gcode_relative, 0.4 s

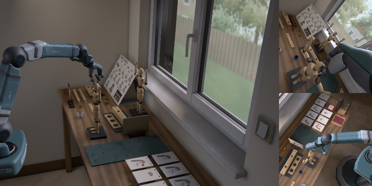R 530 351 343, 1 1 -100, 82 58 1, 5, tips 15 32 124, 15 61 125, 6 44 75. Base. Camera 380 -1376 1004, 21 90 -39, 98 -21 4

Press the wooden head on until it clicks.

G91 G1 X-0.4 Y-0.3 Z-3.6 A0.0 B0.0 C0.0 S0.0
M100 (thumb) 1.1 6.4 -0.9
M100 (index) 1.1 -5.5 -1.3
M100 (middle) 0.0 0.1 -3.0
